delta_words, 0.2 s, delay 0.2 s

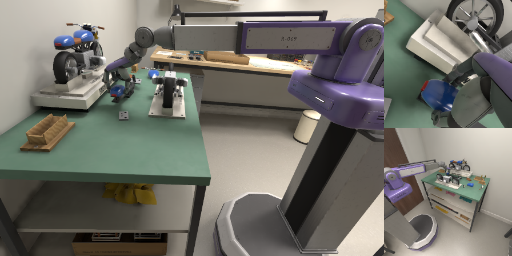R -265 273 748, -1 100 -1, -100 -1 5, 43, tips 15 15 122, 24 72 123, 6 74 123, -8 28 66, -16 30 57. Base. Camera 1201, 5 48 88, 99 -11 0

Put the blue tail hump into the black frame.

R right 1 down 3 away 1 tipaway 1 tipleft 1 close 15t502517497i499489498m499493498r500500498l500500501 B500500500
